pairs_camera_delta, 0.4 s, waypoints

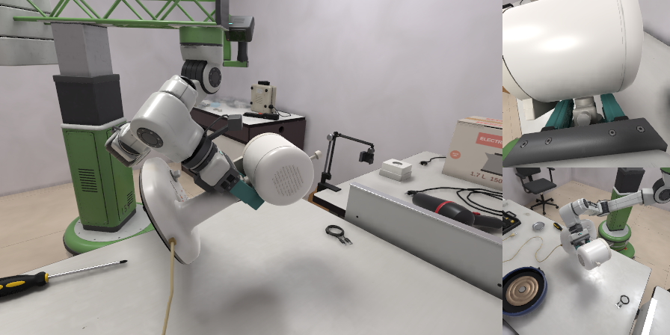R 1 54 585, 69 57 44, 27 36 -89, 49. Camera 442, 4 -93 -36

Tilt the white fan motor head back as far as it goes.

position x=+22 y=-42 z=+19 rotation rx=+5.4 ry=+5.7 rz=-15.3 grip=-10
